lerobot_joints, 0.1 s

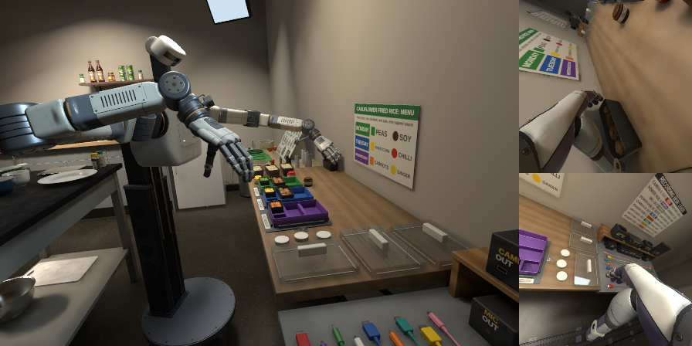R joints 63 97 -49 126 -104 71 -136, 440 -420 231, 0 0 -100, 98 -18 0, 96, tips 15 -12 123, 21 106 124, 4 106 125, -13 107 122, -28 104 102. L joints 72 58 -82 57 125 -44 -99, 689 459 47, 47 17 -87, -37 93 -2, 96, tips 15 21 118, 21 -114 119, 4 -115 120, -13 -116 116, -29 -113 96. Torso joints 687. Base. Camera 667 -1004 400, -24 93 -27, 97 23 -7
{"right_j1.pos": 62.5, "right_j2.pos": 96.6, "right_j3.pos": -48.9, "right_j4.pos": 126.0, "right_j5.pos": -104.2, "right_j6.pos": 71.4, "right_j7.pos": -136.3, "right_grip.pos": 100, "right_thumb_x.pos": 15.0, "right_thumb_y.pos": -12.0, "right_thumb_z.pos": 123.1, "right_index_x.pos": 21.1, "right_index_y.pos": 105.6, "right_index_z.pos": 124.2, "right_middle_x.pos": 4.0, "right_middle_y.pos": 106.3, "right_middle_z.pos": 125.3, "right_ring_x.pos": -12.5, "right_ring_y.pos": 106.7, "right_ring_z.pos": 121.6, "right_little_x.pos": -28.1, "right_little_y.pos": 104.4, "right_little_z.pos": 102.2, "left_j1.pos": 71.8, "left_j2.pos": 58.1, "left_j3.pos": -82.4, "left_j4.pos": 57.4, "left_j5.pos": 124.5, "left_j6.pos": -43.9, "left_j7.pos": -98.9, "left_grip.pos": 100, "left_thumb_x.pos": 15.3, "left_thumb_y.pos": 20.8, "left_thumb_z.pos": 117.6, "left_index_x.pos": 20.9, "left_index_y.pos": -114.4, "left_index_z.pos": 119.1, "left_middle_x.pos": 4.0, "left_middle_y.pos": -115.1, "left_middle_z.pos": 120.2, "left_ring_x.pos": -12.7, "left_ring_y.pos": -116.0, "left_ring_z.pos": 116.2, "left_little_x.pos": -28.6, "left_little_y.pos": -113.2, "left_little_z.pos": 95.8, "t1.pos": 686.9, "forward.pos": 0.0, "left.pos": 0.0, "turn_left.pos": 0.0}

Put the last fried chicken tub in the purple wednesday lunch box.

{"right_j1.pos": 62.5, "right_j2.pos": 96.7, "right_j3.pos": -48.9, "right_j4.pos": 126.0, "right_j5.pos": -104.2, "right_j6.pos": 71.3, "right_j7.pos": -136.3, "right_grip.pos": 100, "right_thumb_x.pos": 14.9, "right_thumb_y.pos": -12.0, "right_thumb_z.pos": 123.1, "right_index_x.pos": 21.1, "right_index_y.pos": 105.6, "right_index_z.pos": 124.3, "right_middle_x.pos": 3.9, "right_middle_y.pos": 106.3, "right_middle_z.pos": 125.3, "right_ring_x.pos": -12.6, "right_ring_y.pos": 106.7, "right_ring_z.pos": 121.6, "right_little_x.pos": -28.1, "right_little_y.pos": 104.3, "right_little_z.pos": 102.2, "left_j1.pos": 70.9, "left_j2.pos": 57.6, "left_j3.pos": -81.9, "left_j4.pos": 56.8, "left_j5.pos": 124.9, "left_j6.pos": -43.6, "left_j7.pos": -99.8, "left_grip.pos": 100, "left_thumb_x.pos": 15.1, "left_thumb_y.pos": 21.8, "left_thumb_z.pos": 117.5, "left_index_x.pos": 21.5, "left_index_y.pos": -114.1, "left_index_z.pos": 119.3, "left_middle_x.pos": 4.0, "left_middle_y.pos": -114.8, "left_middle_z.pos": 120.0, "left_ring_x.pos": -12.8, "left_ring_y.pos": -116.6, "left_ring_z.pos": 116.2, "left_little_x.pos": -28.6, "left_little_y.pos": -113.2, "left_little_z.pos": 95.9, "t1.pos": 686.9, "forward.pos": 0.0, "left.pos": 0.0, "turn_left.pos": 0.0}
